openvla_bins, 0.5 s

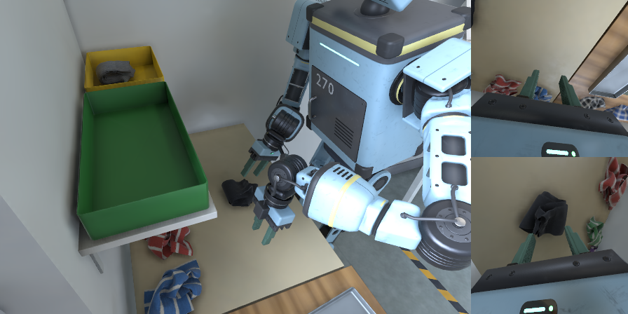R 54 54 987, -50 76 42, -66 -2 -75, 59. L 69 202 757, -24 81 54, 44 59 -68, 41. Base. Camera 1553, 1 -76 -65

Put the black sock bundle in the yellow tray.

123 126 122 162 82 92 162 128 128 128 128 128 128 95 128 128 128
